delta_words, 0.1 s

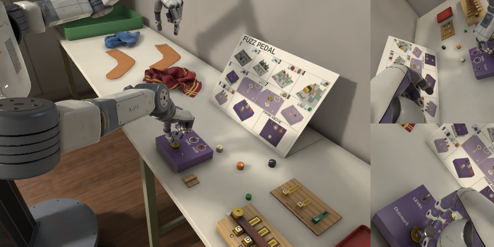R -24 539 659, 1 100 0, 61 -1 80, 13, tips 16 33 124, 24 60 125, 6 62 125, -10 42 56, -22 42 51. L -55 301 940, 0 100 -1, -79 1 62, 36, tips 15 -12 125, 14 -82 125, 6 -44 74, -10 -40 66, -22 -39 60. Base. Camera 627, 1 60 80, 100 -1 0

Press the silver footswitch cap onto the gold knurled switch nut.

R left 3 down 1 away 3 tipright 1 close 13t502521493i498490497m500489495r500500500l500500500 L right 0 close 1t500500500m499500500r500500500l500500501 B500500500
